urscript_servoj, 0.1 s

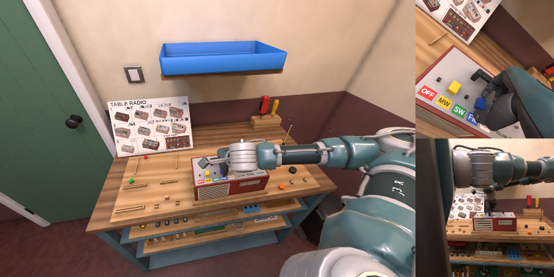R joints 101 85 -116 137 39 -72 84, 429 -293 152, 5 -2 -100, 94 -35 5, 15, tips 15 26 125, 16 67 126, 7 44 67, -10 41 58, -22 40 53. Torso joints 724. Base. Head -31 40. Camera 125 -48 635, 66 -39 -64, -51 -86 0
servoj([1.7633, 1.4766, -2.0162, 2.3921, 0.6814, -1.2505, 1.4689])
rq_move(216)
set_thumb([0.015, 0.026, 0.125])
set_index([0.016, 0.067, 0.126])
set_middle([0.007, 0.044, 0.067])
set_ring([-0.010, 0.041, 0.058])
set_little([-0.022, 0.040, 0.053])
set_torso([0.724])
set_base([0.000, 0.000, 0.0000])
set_head([-0.5325, 0.6943])

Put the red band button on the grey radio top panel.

servoj([1.7760, 1.4772, -2.0024, 2.3966, 0.7051, -1.2642, 1.4569])
set_thumb([0.015, 0.025, 0.125])
set_middle([0.007, 0.044, 0.073])
set_ring([-0.010, 0.041, 0.062])
set_little([-0.021, 0.039, 0.058])
